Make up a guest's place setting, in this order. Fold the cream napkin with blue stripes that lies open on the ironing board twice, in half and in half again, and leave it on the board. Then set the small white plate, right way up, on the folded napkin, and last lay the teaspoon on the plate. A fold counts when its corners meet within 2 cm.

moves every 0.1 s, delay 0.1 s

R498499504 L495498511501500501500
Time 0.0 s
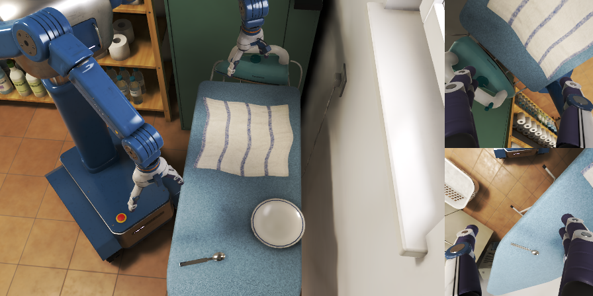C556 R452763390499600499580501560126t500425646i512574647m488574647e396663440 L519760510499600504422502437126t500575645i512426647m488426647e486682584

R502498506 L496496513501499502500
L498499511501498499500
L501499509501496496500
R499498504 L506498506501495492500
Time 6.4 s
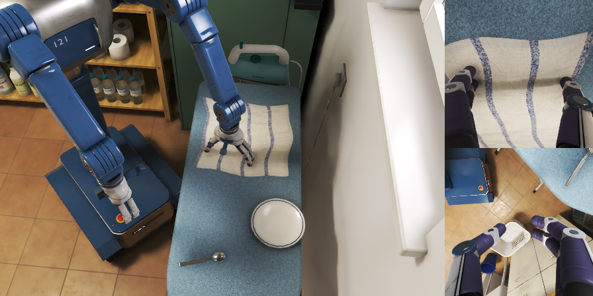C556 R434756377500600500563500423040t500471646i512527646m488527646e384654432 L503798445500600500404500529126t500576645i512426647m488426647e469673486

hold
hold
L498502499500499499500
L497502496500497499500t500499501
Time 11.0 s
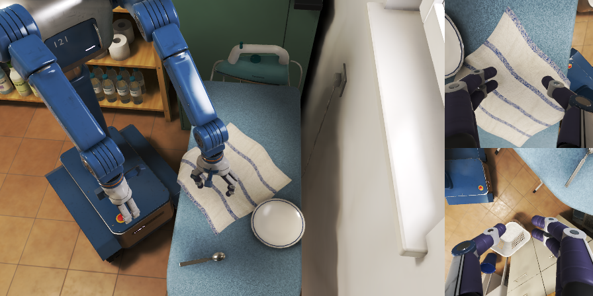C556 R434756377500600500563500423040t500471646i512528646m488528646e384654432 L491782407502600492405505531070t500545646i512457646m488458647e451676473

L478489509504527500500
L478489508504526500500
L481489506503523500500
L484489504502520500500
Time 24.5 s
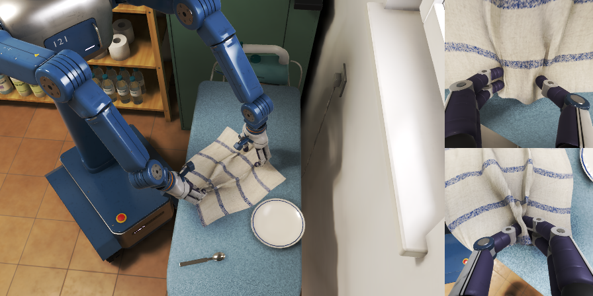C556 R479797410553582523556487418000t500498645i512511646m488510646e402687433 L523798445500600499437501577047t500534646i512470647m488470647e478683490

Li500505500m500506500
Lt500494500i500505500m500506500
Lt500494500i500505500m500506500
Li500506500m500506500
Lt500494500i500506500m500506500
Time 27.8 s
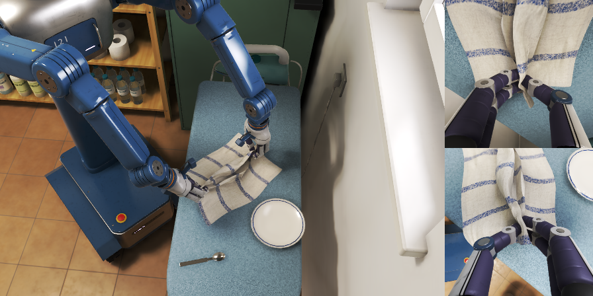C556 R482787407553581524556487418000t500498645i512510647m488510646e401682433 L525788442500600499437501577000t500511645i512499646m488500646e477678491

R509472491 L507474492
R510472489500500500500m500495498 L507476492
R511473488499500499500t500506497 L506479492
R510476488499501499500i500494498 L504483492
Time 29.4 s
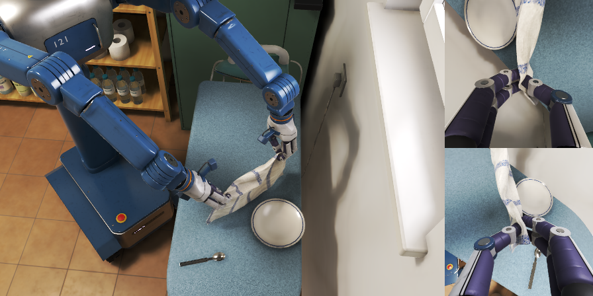C556 R498763388560579513549477416000t500498645i512510647m488509646e399685429 L541763423511598486438518576000t500511645i512499646m488500646e476680489

hold
R487508512t500509495 L482517517
hold
Rm500492497
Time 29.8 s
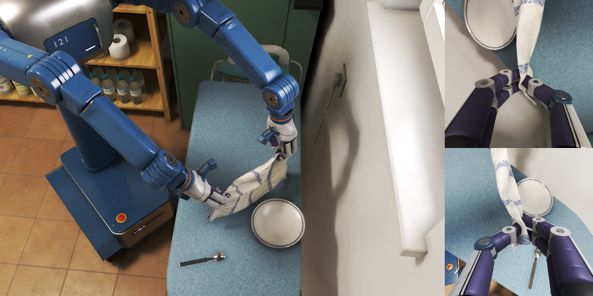C556 R498763388560579513549477416000t500498645i512510647m488509646e399684429 L541764423511598486438518576000t500511645i512499646m488500646e476680489

Rt500510495i500491497
L483516517
hold
Ri500491496
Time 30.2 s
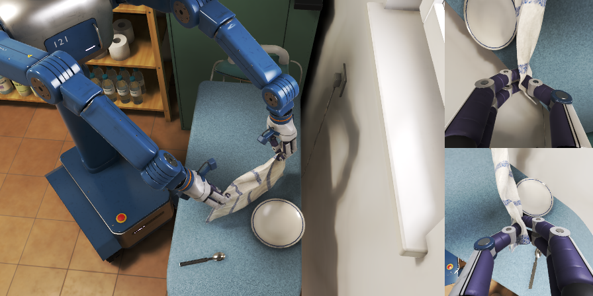C556 R498763388560579513549477416000t500498645i512510647m488509646e399684429 L541764423511598486438518576000t500511645i512499646m488500646e476680489

hold
hold
hold
hold
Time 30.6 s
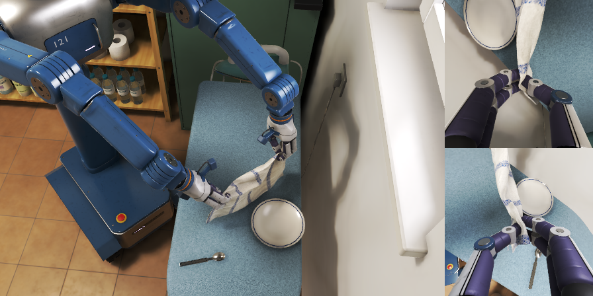C556 R498763388560579513549477416000t500498645i512510647m488509646e399684429 L541764423511598486438518576000t500511645i512499646m488500646e476680489

hold
hold
hold
hold
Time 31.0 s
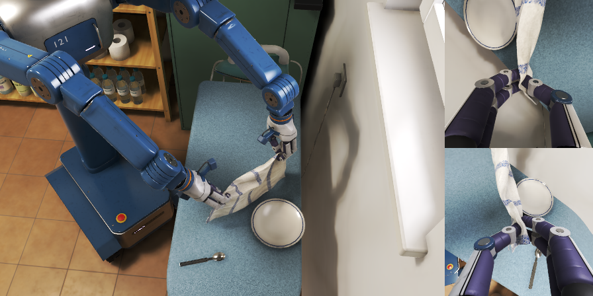C556 R498763388560579513549477416000t500498645i512510647m488509646e399684429 L541764423511598486438518576000t500511645i512499646m488500646e476680489

hold
hold
hold
hold
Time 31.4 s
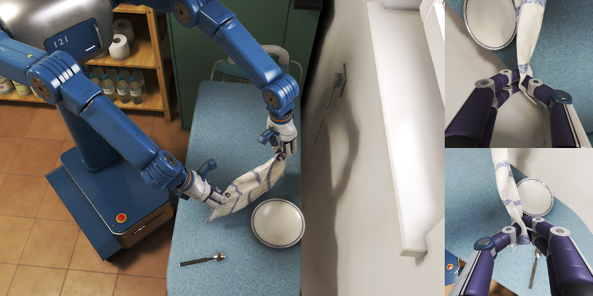C556 R498763388560579513549477416000t500498645i512510647m488509646e399684429 L541764423511598486438518576000t500511645i512499646m488500646e476680489

hold
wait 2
R488510512 L483519519
R489514514 L484523521505500504500
R491519518 L485527523506500504500
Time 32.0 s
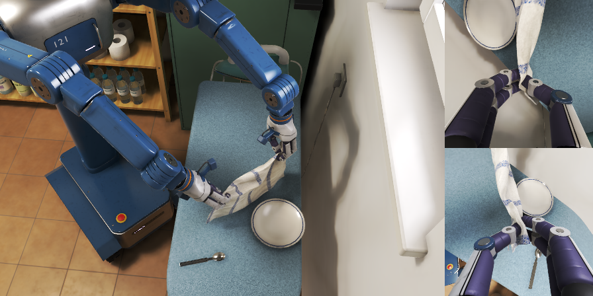C556 R497764389559579513549477416000t500498645i512510647m488509646e399685429 L541765424511598486438518576000t500511645i512499646m488500646e476680490

R492522521502499501500 L486531526506500504500
R491523524503498501500 L484534530507500505500
R488522526504497502500 L482533533508499506500
R484518528505496502500 L478527535508499506500
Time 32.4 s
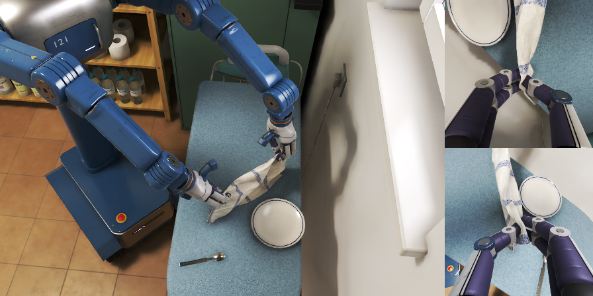C556 R498771393559579514550478416000t500498645i512510647m488509646e401687430 L542771427510599489438515577000t500511645i512499646m488500646e478683490

R481514529505496503500 L473523536507500507500
R478511531506495502500 L472519535506500507500
R475512532507495502500 L472518534506500506500
R475515530507495501500 L475517531
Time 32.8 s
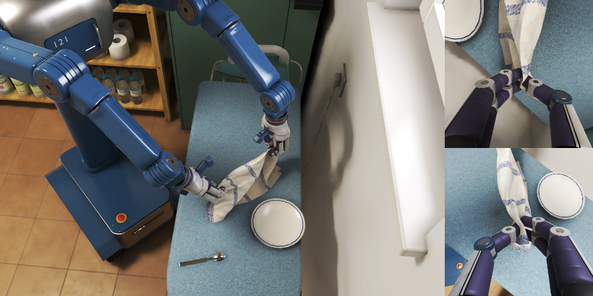C556 R493777402556580522555485418000t500498645i512510647m488509646e401685432 L537778437505600495436507577000t500511645i512499646m488500646e479679492

R477516528506496499500 L477518529503500503500
R479516528506496496500 L478519528
R479517527507496496500 L479519526
R480517525506497497500 L482516523
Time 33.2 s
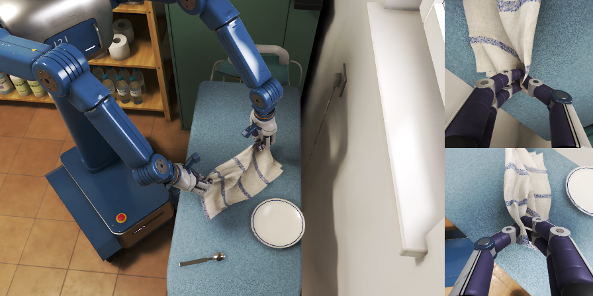C556 R483786414555576534560492420000t500498645i512510647m488509646e402683433 L526787449501600499437501577000t500511645i512499646m488500646e479673497

R482515523505497498500 L485515521
R486512520505497499500 L487512518
R489508515504497500500 L490509514
R492504511 L494505510
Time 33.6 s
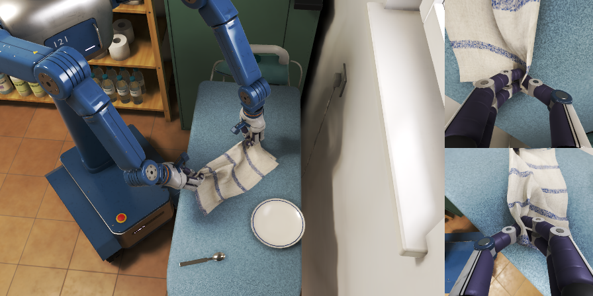C556 R477793422555572541563496422000t500498645i512510647m488509646e402686433 L520793457501600499436501577000t500511645i512499646m488500646e480672499

R494502508501498500500 L496502507
R497499506501499500500
L499499503
hold
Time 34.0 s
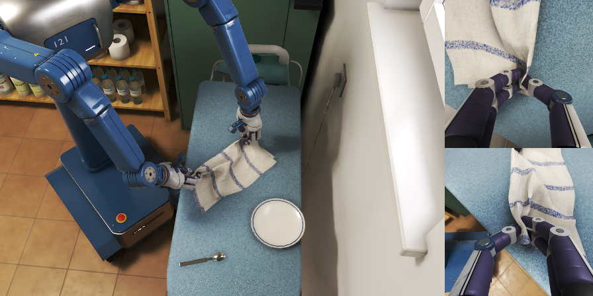C556 R475794424554572543564498423000t500498645i512510647m488509646e402686433 L519794458501600499437501577000t500511645i512499646m488500646e480672499

R498498504
hold
hold
L500498503
R499497503 L500497503
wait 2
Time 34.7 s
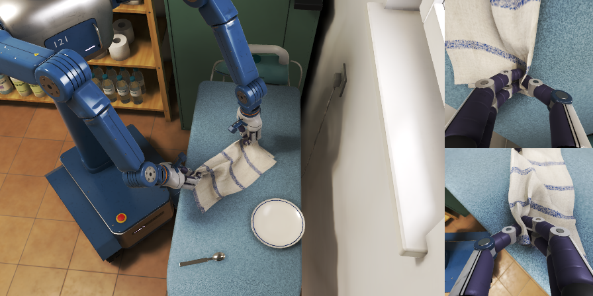C556 R476794423554572543564498423000t500498645i512510647m488509646e402687433 L519794458501600499437501577000t500511645i512499646m488500646e480671499

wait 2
Lt500491496
Rt500503497i500495498m500496498 Lt500495497i500501498m500502498
Rt500492499i500502499m500503499 Lt500502499i500491500m500491500
Rt500484501i500507500m500508500 Lt500507501i500484501m500483501
Rt500483501i500509500m500510500 Lt500509502i500483502m500482501
Rt500488501m500507501 Li500489501m500488500
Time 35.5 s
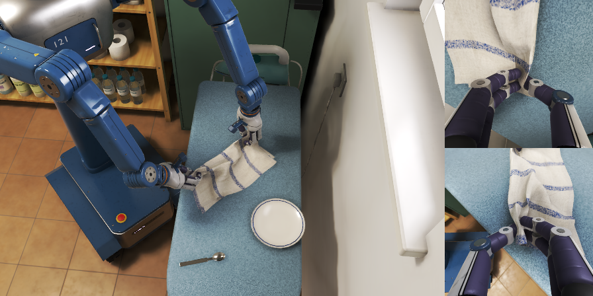C556 R476794423554572543564498423008t500489645i512513646m488513646e402686433 L519794458501600499437501577008t500514645i512490646m488490646e480671499

Rt500495500 Lt500503500m500495500
hold
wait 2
R497494504 L500498502
R496490503 L500496502
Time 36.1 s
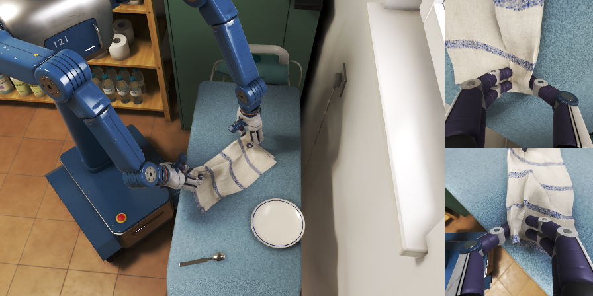C556 R476794423554572543564498423021t500481645i512518646m488518647e402686433 L519794458501600499437501577020t500519645i512482647m488482647e480671499

R495484501 L499493503
R493479499 L499491503
R489473495499499503500 L499490503
R485468490498499506500 L499488503
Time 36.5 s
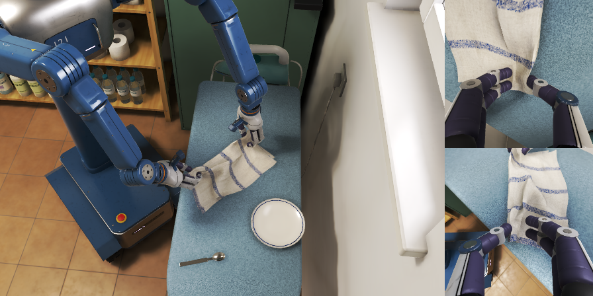C556 R474789422554572543564498423021t500481645i512518646m488518647e401681433 L519792458501600499437501577020t500519645i512482647m488482647e480670500

R482468486496499509500 L500486502
R479468482494498512500 L500484500
R477470478492498514500 L500482498
R474473475491499515500 L500480498
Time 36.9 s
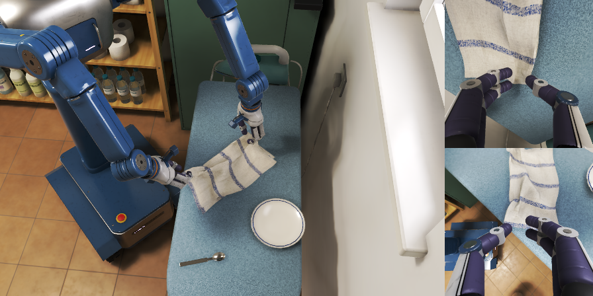C556 R467776414544581539565501424021t500481645i512518646m488518647e397669435 L520787457501600499437501577020t500519645i512482647m488482647e479666501

R472475472490499514500 L501480496
R471479471490499513500 L501481495
R469481468489500512500 L501482495
R469484468488500511500 L501483495
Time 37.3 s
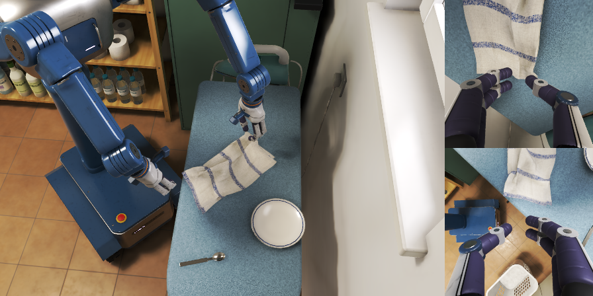C556 R455766401525593527565504424021t500481645i512518646m488518647e392660435 L520779455501600499437501577020t500519645i512482647m488482647e477662502

R469484468488500511500 L502485495
R470485469488500511500 L501487496
R473487472490500510500 L500489498
R477489477491500509500 L501491498
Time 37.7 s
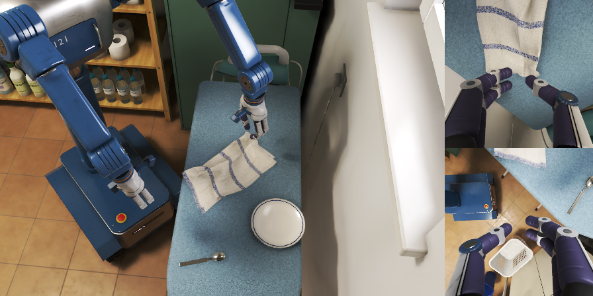C556 R442760386511599510564501423021t500481645i512518646m488518647e386655433 L521773452501600500437501577020t500519645i512482647m488482647e475660501

R484492484493500506500 L501494499
R490495491496500504500 L500496501
R494497497
R497499501499500501500
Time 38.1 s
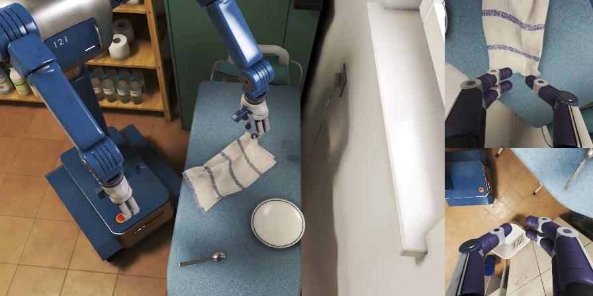C556 R434756377501600501564500423021t500481645i512518646m488518647e384653432 L521770450501600500437501577020t500519645i512482647m488482647e474660501

R499499503
hold
hold
hold
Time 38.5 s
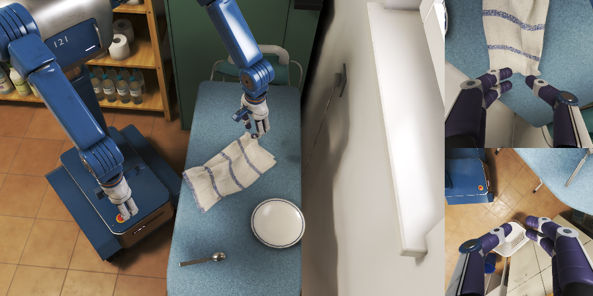C556 R434756377500600500564500423021t500481645i512518646m488518647e384653432 L521770450501600500437501577020t500519645i512482647m488482647e474660501

hold
R499499503
hold
R499499503
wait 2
L499503502t500512500i500488500m500488500
L500508501t500518500i500483500m500482500
L502514500500501500500m500484500
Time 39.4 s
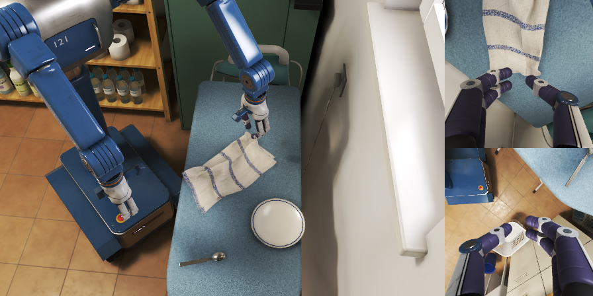C556 R434756377500600500564500423021t500481645i512518646m488518647e384653432 L521771450501600500437501577024t500521645i512480647m488480647e474660501

L504521500t500509500
L505528499499501500500i500496500
L505532498499502499500
L504532499500502499500
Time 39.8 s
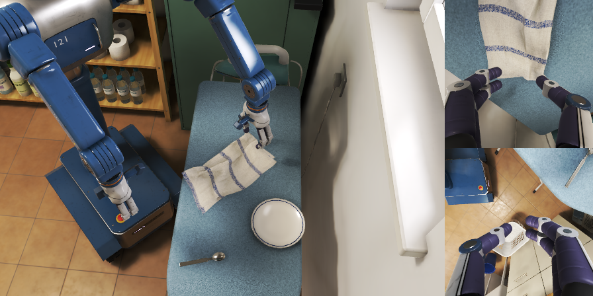C556 R434756377500600500564500423021t500481645i512518646m488518647e384653432 L523780449500600499438501578054t500536645i512465647m488465647e477667498

L503528499
L502523500
L501518501499501499500
L500513502
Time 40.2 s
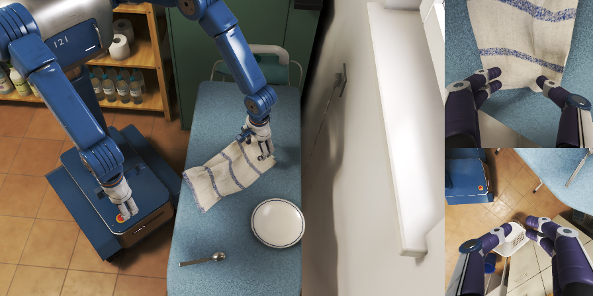C556 R434756377500600500564500423021t500481645i512518646m488518647e384653432 L525793447500600499439501579055t500536645i512465647m488465647e479678493

L499508503500500500500
L498505503
L498502503
L499500503
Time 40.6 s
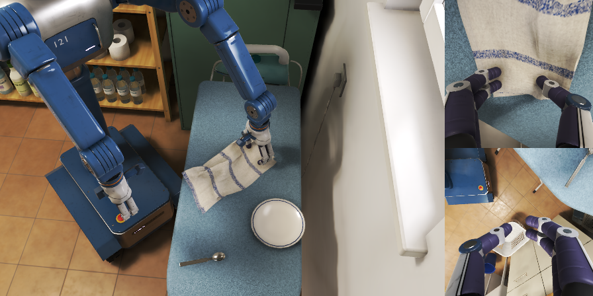C556 R434756377500600500564500423021t500481645i512518646m488518647e384653432 L526798447500600499440501580055t500536645i512465647m488465647e480682492

hold
hold
L499500504
L498500506500498500500
L498500509500497500500
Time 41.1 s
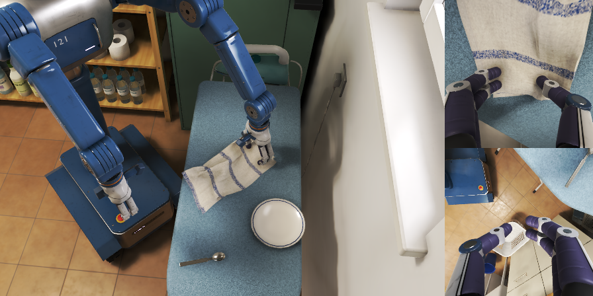C556 R434756377500600500564500423021t500481645i512518646m488518647e384653432 L526798447501600499440501580055t500536645i512465647m488464647e480682493

L498500511500496499500
L498500512500495499500
L498500512500496500500
L498500510501497500500t500502501
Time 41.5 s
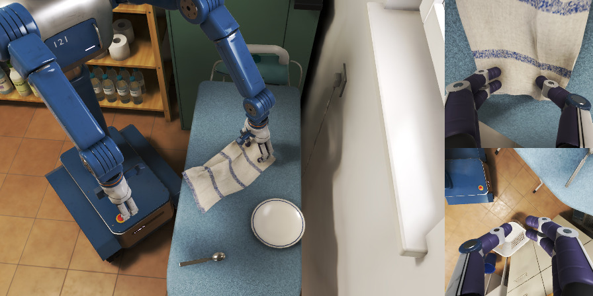C556 R434756377500600500564500423021t500481645i512518646m488518647e384653432 L525798450501600499435502576054t500535645i512464647m488464647e480680495

L499500508501498500500t500503501
hold
L499499505500499500500
L499495504
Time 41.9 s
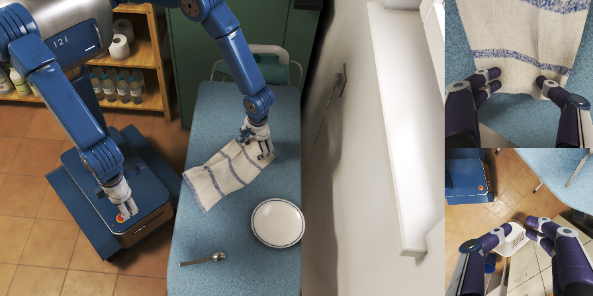C556 R434756377500600500564500423021t500481645i512518646m488518647e384653432 L525798452501600499434501575054t500536646i512464647m488464647e481679495

L498489503t500503500
L498487502t500501500
L496488500t500499500
L493485498
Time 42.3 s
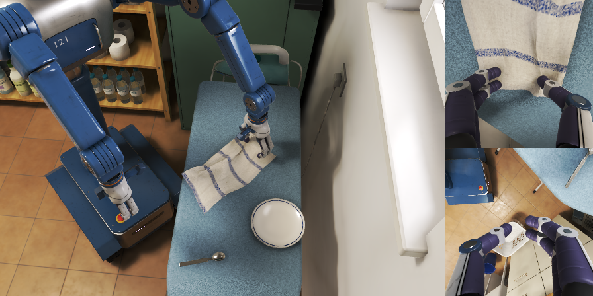C556 R434756377500600500564500423021t500481645i512518646m488518647e384653432 L525795452500600499433501574057t500538646i512464647m488464647e480677496

L490480495
L485478489
L478478484
L471481478500501500500
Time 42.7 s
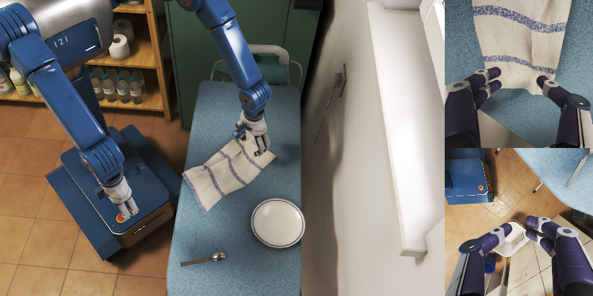C556 R434756377500600500564500423021t500481645i512518646m488518647e384653432 L521787448501600499433501574056t500537646i512464647m488464647e477671495

L466484473
L463487470500501501500
L460489468500502501500
L459489467
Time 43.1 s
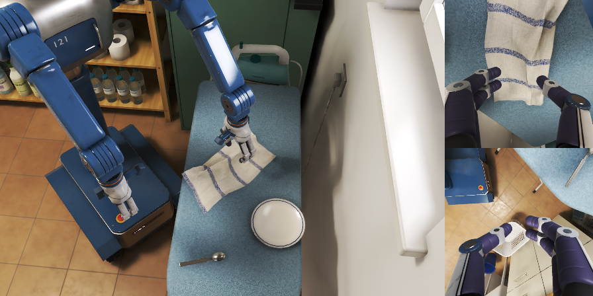C556 R434756377500600500564500423021t500481645i512518646m488518647e384653432 L507781437501600500434501575056t500537646i512464647m488464647e465666487

L461489468500501501500
L464490472500501501500
L469492477
L478494484499501501500
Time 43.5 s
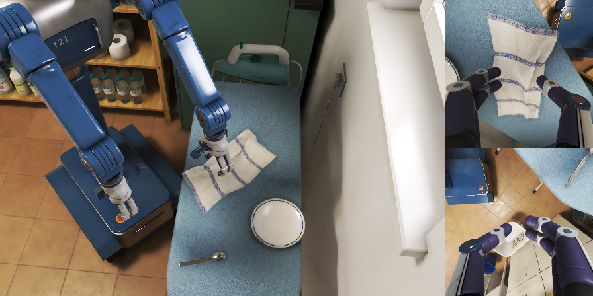C556 R434756377500600500564500423021t500481645i512518646m488518647e384653432 L490776422501600501436500577056t500537646i512464647m488464647e449666477

L485496491
L491497496
hold
L498499502500501501500
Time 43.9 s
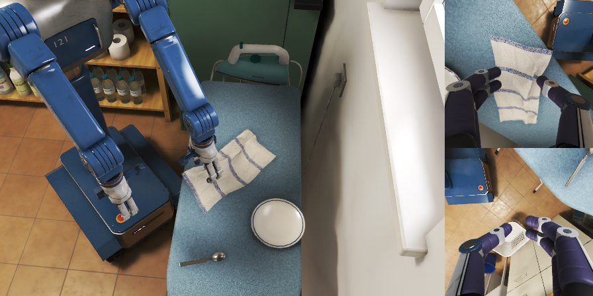C556 R434756377500600500564500423021t500481645i512518646m488518647e384653432 L485775417500600500436500577056t500537646i512464647m488464647e446666475

L498499502
hold
hold
L496503501
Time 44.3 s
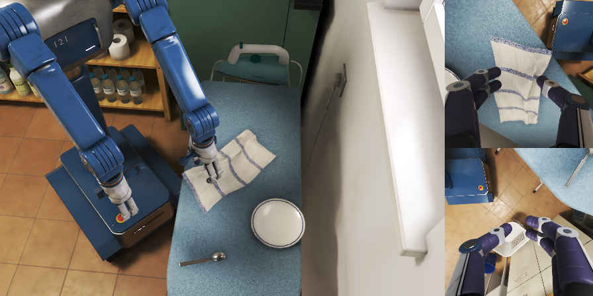C556 R434756377500600500564500423021t500481645i512518646m488518647e384653432 L485775417500600501437499577056t500537646i512464647m488464647e447666475

L495509500499500500500
L493516497
L492523495
L491529494
